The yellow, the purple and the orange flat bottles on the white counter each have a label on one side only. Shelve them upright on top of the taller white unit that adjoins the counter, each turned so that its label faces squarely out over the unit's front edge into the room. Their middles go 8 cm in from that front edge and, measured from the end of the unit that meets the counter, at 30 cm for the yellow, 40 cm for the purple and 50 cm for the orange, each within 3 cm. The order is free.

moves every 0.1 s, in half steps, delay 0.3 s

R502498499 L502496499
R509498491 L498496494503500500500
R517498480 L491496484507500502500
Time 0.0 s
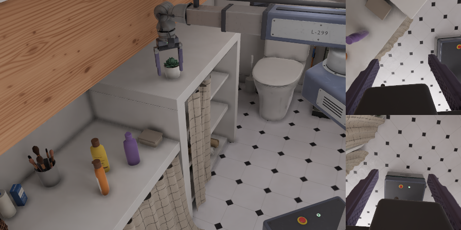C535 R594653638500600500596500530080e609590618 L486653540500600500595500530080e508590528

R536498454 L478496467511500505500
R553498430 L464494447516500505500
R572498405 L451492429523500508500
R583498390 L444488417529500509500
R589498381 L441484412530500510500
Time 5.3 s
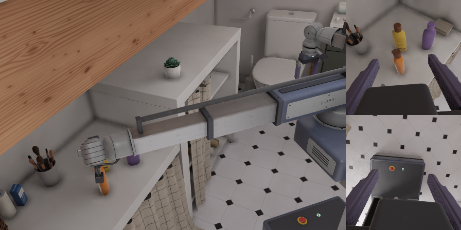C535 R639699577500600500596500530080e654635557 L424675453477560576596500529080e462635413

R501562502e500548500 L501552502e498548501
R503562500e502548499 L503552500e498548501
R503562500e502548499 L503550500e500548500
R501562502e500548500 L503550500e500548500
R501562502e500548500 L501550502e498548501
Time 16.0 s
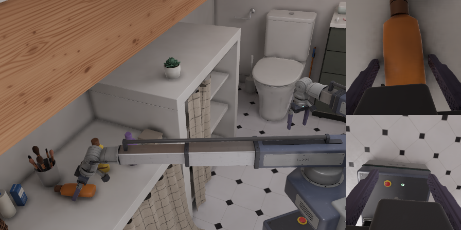C535 R639764577500600500596500530080e654701557 L378756480451587507514500599080e434701474

L503496500500500500490
L503496500500500500490
L501496502500500500490
hold
hold
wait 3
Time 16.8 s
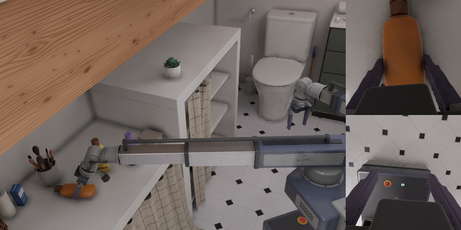C535 R639764577500600500596500530080e654701557 L378756480451587507514500599061e434701474

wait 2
L502492499502500503500
L503488500502500506500
L504480499502500513500
L507472500503500520500
L512458499504500529500
L518444497504502536500
L529428499507504544500
L538418502508506549500
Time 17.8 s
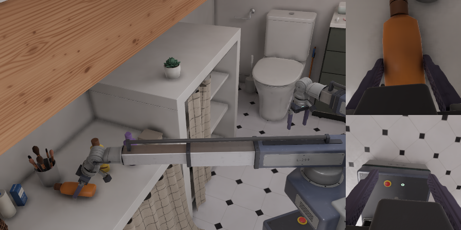C535 R639764577500600500596500530080e654701557 L378753480444583508514500599061e438701474

L544414513509512546500
L548414522509518543500
L548416529511522542500
L552416534511522539500
L554416537512524536500
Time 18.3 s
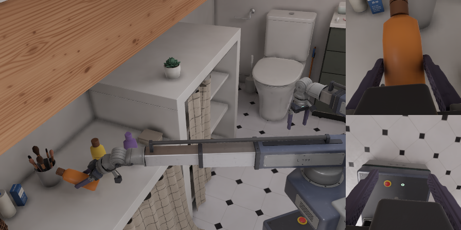C535 R639764577500600500596500530080e654701557 L385738481420557516519500598061e461701470

L556418543513526535500
L557418548515528534500
L559420554516530533500
L560420558516532533500
L560420565517534530500
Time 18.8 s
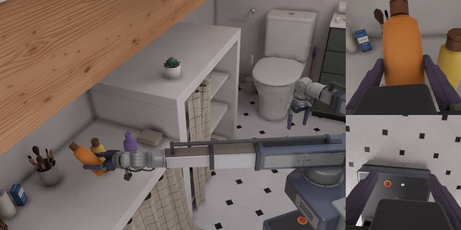C535 R639764577500600500596500530080e654701557 L398718489411527537538500592061e479701466

L562422571520536527500
L564424574520538525500
L571428577522542524500
L576432581523544521500
L581436584522546516500
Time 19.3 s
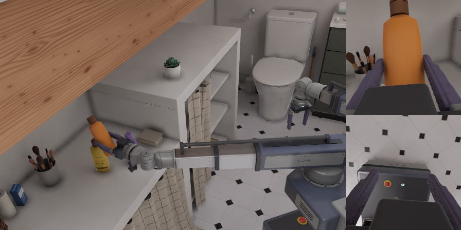C535 R639764577500600500596500530080e654701557 L413701504422498562562500578061e487701465

L582442586521546515500
L586444588521546512500
L590446586523548511500
L591446584523550508500
L592446582525550507500
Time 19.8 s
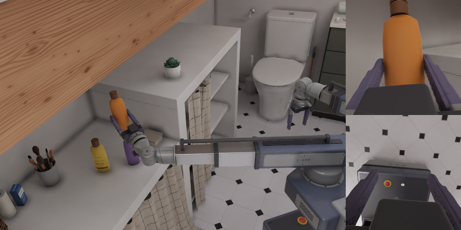C535 R639764577500600500596500530080e654701557 L431685524452474584587500550061e487701471

L596448584525554504500
L597454583521556502500
L600466586516558501500
L600480590509560499500
L596494591502554499500
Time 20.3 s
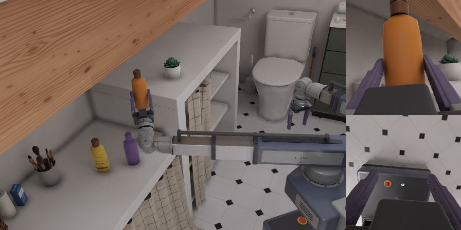C535 R639764577500600500596500530080e654701557 L454673545491454588600500510061e484701486

L586504584496544501500
L563508566495528504500
L537506547495514504500
L515502524
hold
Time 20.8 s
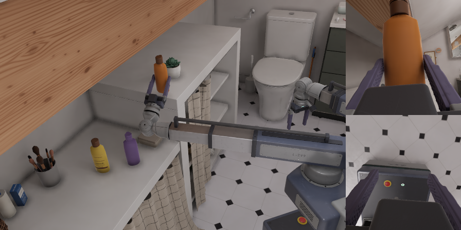C535 R639764577500600500596500530080e654701557 L477669566531448580593500464061e482701509

L503496500
L503496500
hold
hold
hold
L503496500
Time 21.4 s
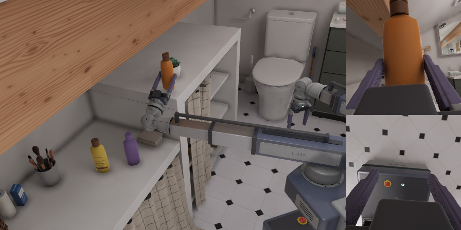C535 R639764577500600500596500529080e654701557 L482671572536450579591500458061e483701515

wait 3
R502500499 L503496500
L503498500
R500502500 L503500500
R501504502 L503502500
R501506502 L503502500
R503508500 L503502500502500499500
R502508499 L503504500
R502508499 L503506500
R500508500 L503506500
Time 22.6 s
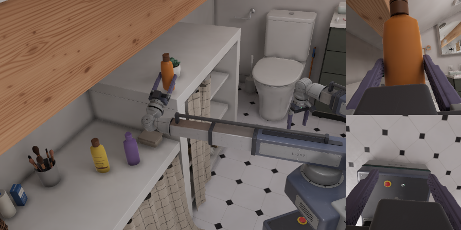C535 R639765577500600500596500530080e654702557 L482671572536450579591500458061e483702515

R501508502 L503508500
R503508500 L503508500
R503508500 L502508499
R502510499 L502508499
R500510500 L501508502
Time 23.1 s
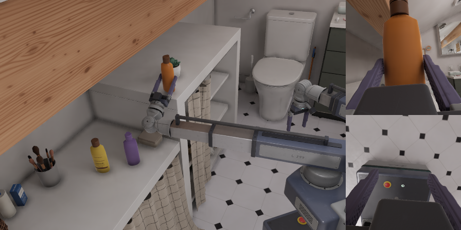C535 R639767577500600500596500530080e654705557 L482674572536450579591500458061e483705515

R500508500 L501506502
R501508502 L503506500
R503508500 L503506500
R502498499e500500500 L503496500e500500500
R500494500
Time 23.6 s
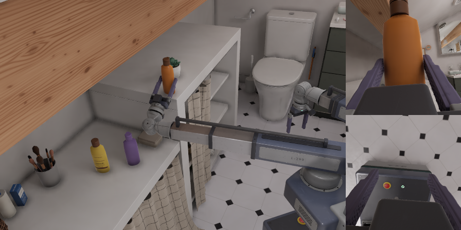C535 R639770577500600500596500530080e654707557 L482676572536450579591500458061e483707515

hold
hold
hold
L503496500500500500519
hold
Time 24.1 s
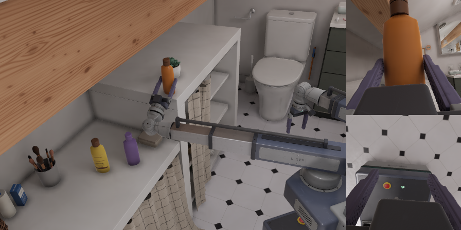C535 R639770577500600500596500530080e654708557 L482677572536450579591500458061e483708515

hold
L500498500
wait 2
L503498500
L500498497
L499498491
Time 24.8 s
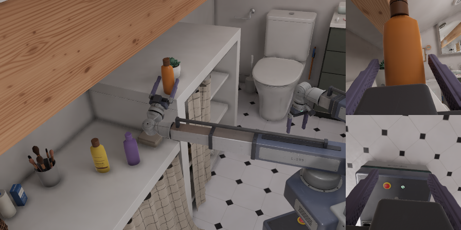C535 R639770577500600500596500530080e654708557 L482677572536450579591500458080e483708515

L493498480
L489498471
L483500456498498501500
L478504439497494502500
L482520434490480503500
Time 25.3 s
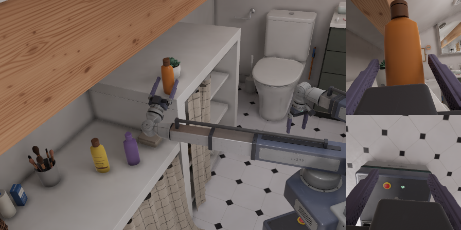C535 R639770577500600500596500530080e654708557 L481677570536450579591500458080e482708513

L491540437479464505500
L500560446469452508500
L503576453461450508500
L506584461459454505500
L508588467457460502500
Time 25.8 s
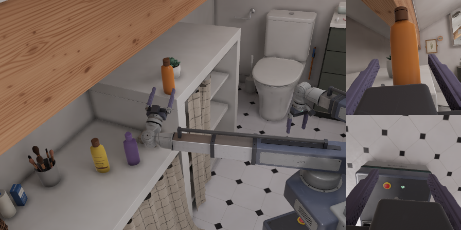C535 R639770577500600500596500530080e654708557 L476682555523459588597499474080e484708497

L510590476457466499500
L513592481456468497500
L518592484456470495500
L524592485457470492500
L531588495460464489500
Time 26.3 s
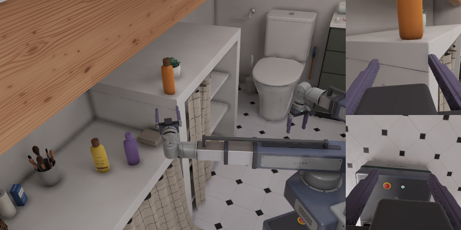C535 R639770577500600500596500529080e654708557 L478704547490493599599499510080e507708481

L536582506463458487500
L542576517467452485500
L540568525469450485500
L537560530474452484500
L534554530477456485500
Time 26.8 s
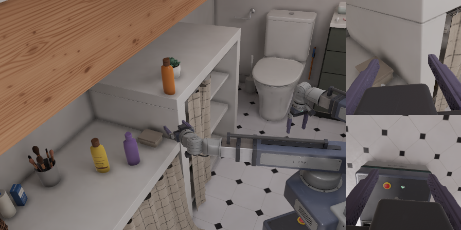C535 R639770577500600500596500530080e654708557 L485725545461528588592499540080e530708483

L531550529480460483500
L531540529484460485500
L532532531488458487500
L535518531492458493500
L537500530499456498500
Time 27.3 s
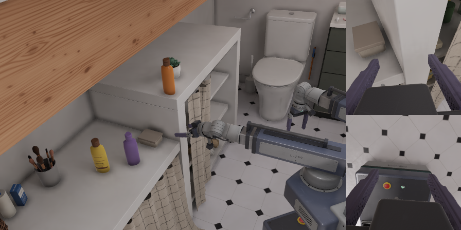C535 R639770577500600500596500530080e654708557 L493739553438550561570500571080e553708501

L540488531504456505500
L545474534507454512500
L547462537506454518500
L546454536506452522500
L542454534505448524500
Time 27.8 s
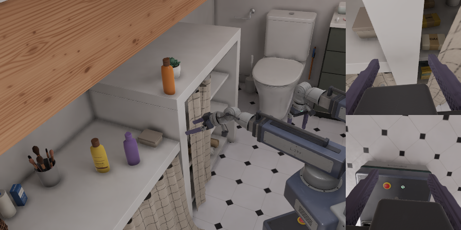C535 R639770577500600500596500529080e654708557 L503741561422553534540500592080e567708519

L536456533503444520500
L532462531501440519500
L531466529497438517500
L530468528496440515500
L526472528497444512500
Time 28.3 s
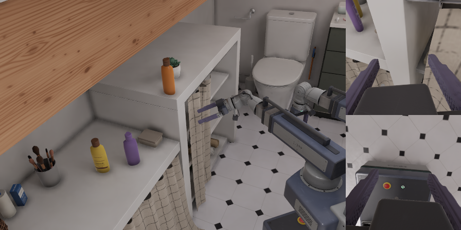C535 R639770577500600500596500530080e654708557 L514731570407537497497500600080e582708545

L523474528495450511500
L516480523496464508500
L511484515496476505500
L504490505
L501496502
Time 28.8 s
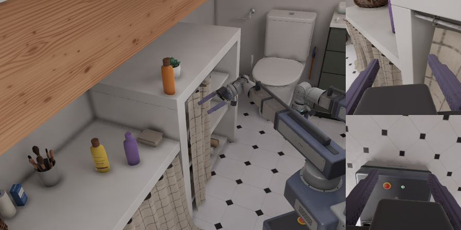C535 R639770577500600500596500530080e654708557 L520724577415526454452500588080e582708580

L500498500500498500500
hold
hold
hold
hold
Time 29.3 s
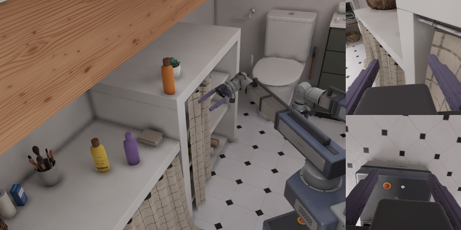C535 R639770577500600500596500529080e654708557 L521723578419524447445500584080e580708588

hold
L499500498
hold
hold
L502498499
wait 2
R500496500 L500496500
R500488500e500490500 L500488500e500490500
R500476500e500478500 L500476500e502478499
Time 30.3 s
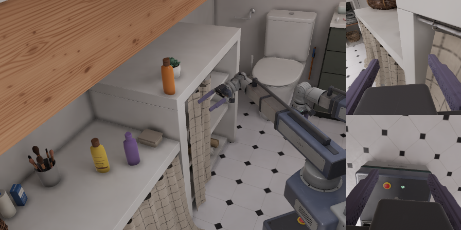C535 R639770577500600500596500530080e654708557 L521723578419524447445500584080e580708588

R502464499e500466500 L502464499e502466499
R502452499e500458500 L502452499e502458499
R500442500e500452500 L500442500e502452499
R500438500e500450500 L500438500e503450500
R500438500e500452500 L500440500e502452499
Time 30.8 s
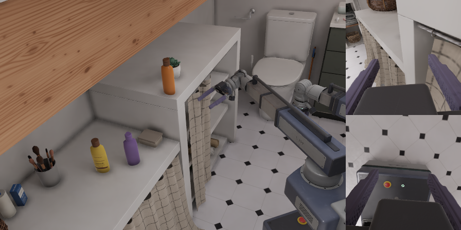C535 R639766577500600500596500530080e654704557 L521718578419524447445500584080e580704588

R502436499e500452500 L502442499e502452499
R500438500e500452500 L500444500e502452499
R500436500e500452500 L500442500e502452499
R500436500e500452500 L500444500e502452499
R502438499e500452500 L502446499e502452499
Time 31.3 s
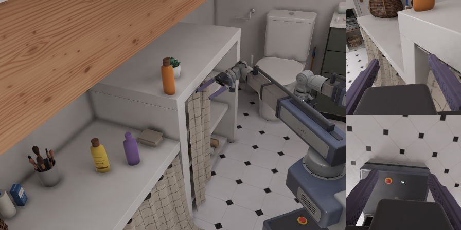C535 R639753577500600500596500530080e654692557 L521705578418523447445500584080e580692588

R502438499e500452500 L502446499e502452499
R500436500e500452500 L500444500e502452499
R500436500e500452500 L500444500e502452499
R500438500e500452500 L500446500e502452499
R500436500e500452500 L502444499e502452499
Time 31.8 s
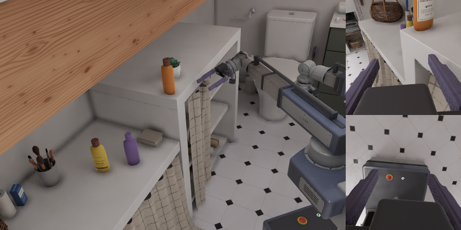C535 R639741577500600500596500530080e654679557 L521692578419523447445500584080e580679588

R500436500e500452500 L502444499e502452499
R500438500e500452500 L500444500e502452499
R502440499e500452500 L500448500e500452500
R502446499e500452500 L500454500e499452498
R502456499e500458500 L502464499e500458497
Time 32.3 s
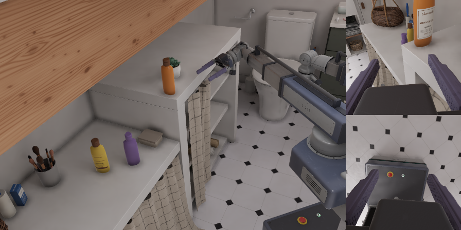C535 R639728577500600500596500530080e654667557 L521680578418523447445500584080e580667588

R500472500e500472500 L502476499e500472497
R500488500
hold
L500498500
hold
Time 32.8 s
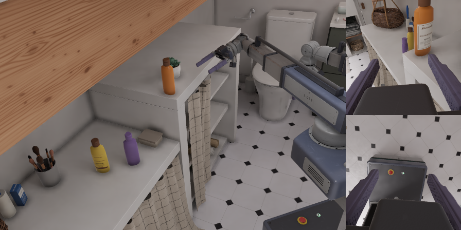C535 R639718577500600500596500530080e654656557 L521671578419524447445500584080e580656588

hold
L497498500
L487498499
L470498500
L442498498
L417498498
L400498499
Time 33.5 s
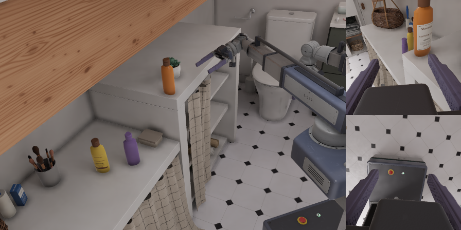C535 R639718577500600500596500530080e654656557 L520671578419524447445500584080e579656588

L393498496
L394498481500500500500
L401498463
L415498455
L431498456
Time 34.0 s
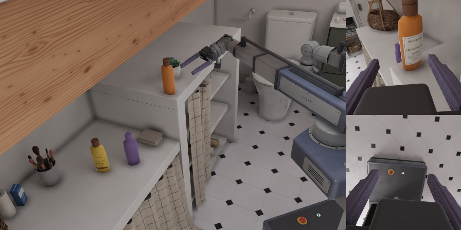C535 R639718577500600500596500530080e654656557 L499671578419524447445500583080e561656589

L448498463
L463498473
L475498483
L485496489
hold
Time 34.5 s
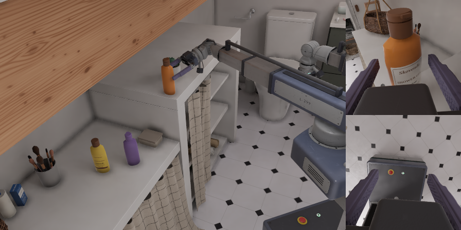C535 R639718577500600500596500529080e654656557 L480671569419525446445500583080e544656581

L499498498
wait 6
L503498500500500500492
hold
hold
hold
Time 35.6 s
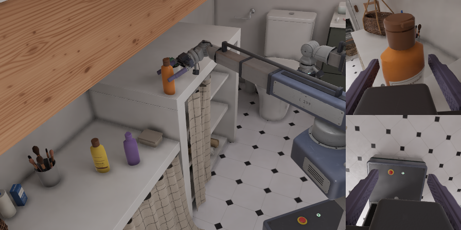C535 R639718577500600500596500530080e654656557 L475671566419525447445500584080e541656579

hold
L500496500500500500492
hold
L500498500500500500492
L502498499
L502498499500500500492
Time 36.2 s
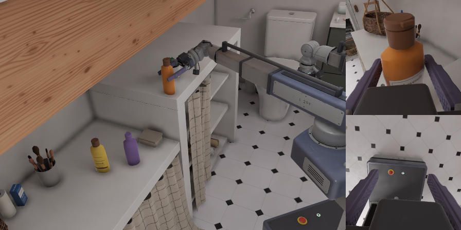C535 R639718577500600500596500530080e654656557 L476671566419525447445500584065e541656579

hold
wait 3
L504492502500500503500
L509484506496500505500
L518478514496504508500
L526474523494508509500
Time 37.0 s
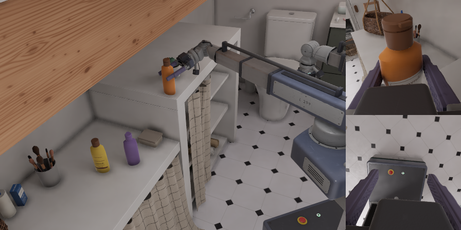C535 R639718577500600500596500530080e654656557 L475671566419525447445500584057e541656579

L547474540494518509500
L568476562494528509500
L588484587498538507500
L598490607500546503500
L594496622500552500500
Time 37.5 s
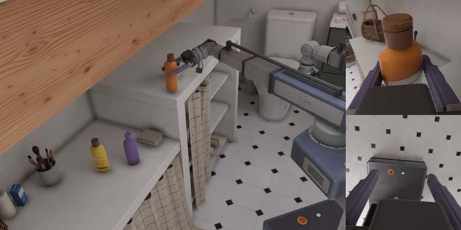C535 R639718577500600500596500530080e654656557 L481667571415518451450500587057e548656581

L583498635500556500500
L566498648500560500500
L552498656500562500500
L541498658500562500500
L538498661500564500500
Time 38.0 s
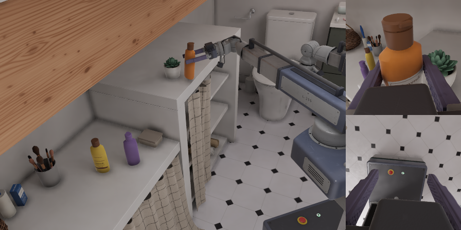C535 R639718577500600500596500530080e654656557 L502665597402515487487500599057e573656582

L539496665500564500500
L542496663500564500500
L546498662500564500500
L547498656500562500500
L543504637499556498500
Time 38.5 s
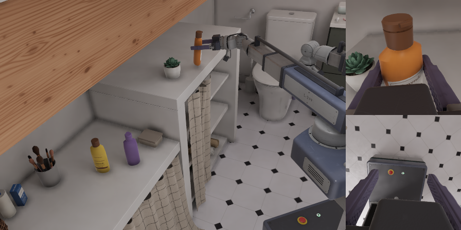C535 R639718577500600500596500530080e654656557 L514665637409515538539500592057e579656589

L535510616496548495500
L523516582494534495500
L509518553492520493500
L501518529491510494500
L498514514494504495500
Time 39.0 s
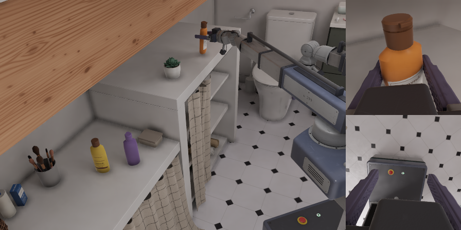C535 R639718577500600500596500530080e654656557 L525667673438517576578500563057e572656601

L498508504
L500502500
hold
hold
hold
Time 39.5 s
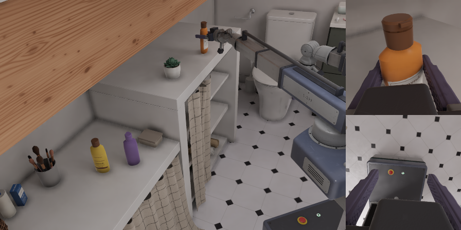C535 R639718577500600500596500530080e654656557 L526671681446524581583500555057e569656607

hold
L498498497
hold
hold
hold
L502498499500500500517
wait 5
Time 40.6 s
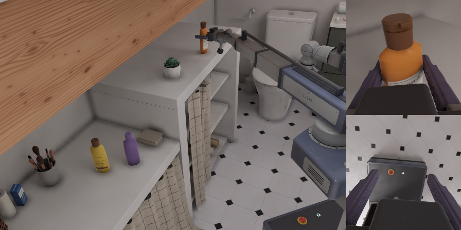C535 R639718577500600500596500530080e654656557 L525671680446524581583500556057e568656606

hold
hold
hold
L505498494
L509498486
L517496475
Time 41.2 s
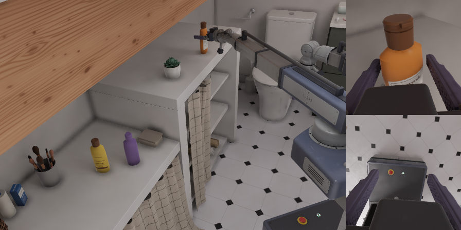C535 R639718577500600500596500530080e654656557 L525671680446524581583500556074e568656606

L523496464
L530496446
L530494426501502502500
L503488409504508502500
L470480398506512505500
